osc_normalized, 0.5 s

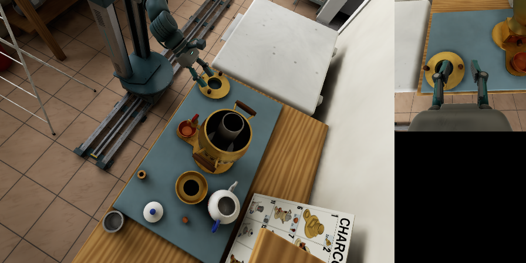R 609 -356 108, 80 -1 -60, -1 -100 0, 46. Camera 746 -832 718, -10 39 -91, 88 47 11

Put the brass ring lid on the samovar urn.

[0.107, 0.001, -0.271, 0.006, 0.011, 0.012, 0.33]
